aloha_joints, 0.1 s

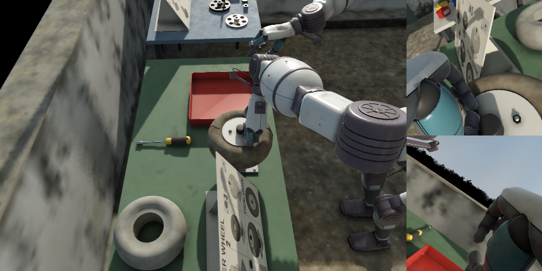R joints 110 81 -96 130 7 -36 81, 697 -290 262, 55 14 -82, 80 20 57, 5, tips 24 40 133, 26 77 135, 9 54 93. L joints 127 16 -113 92 83 -104 170, 743 38 175, 14 0 -99, 5 -100 1, 0, tips 24 -45 133, 28 -69 136, 9 -55 79. Torso joints 423. Base. Camera 840 686 1043, 5 -60 -80, -100 -3 -4
[2.224, 0.273, -1.972, 1.606, 1.452, -1.808, 2.959, 0.00, 0.024, -0.045, 0.133, 0.028, -0.069, 0.136, 0.009, -0.055, 0.079, 1.919, 1.408, -1.675, 2.273, 0.131, -0.627, 1.422, 0.04, 0.024, 0.040, 0.133, 0.026, 0.077, 0.135, 0.009, 0.054, 0.093, 0.423, 0.000, 0.000, 0.000]

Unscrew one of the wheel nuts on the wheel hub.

[2.272, 0.334, -2.017, 1.743, 1.287, -1.676, 2.712, 0.00, 0.024, -0.044, 0.133, 0.028, -0.070, 0.136, 0.009, -0.055, 0.080, 1.924, 1.408, -1.673, 2.276, 0.138, -0.630, 1.416, 0.04, 0.024, 0.040, 0.133, 0.026, 0.077, 0.135, 0.009, 0.054, 0.093, 0.421, 0.000, 0.000, 0.000]
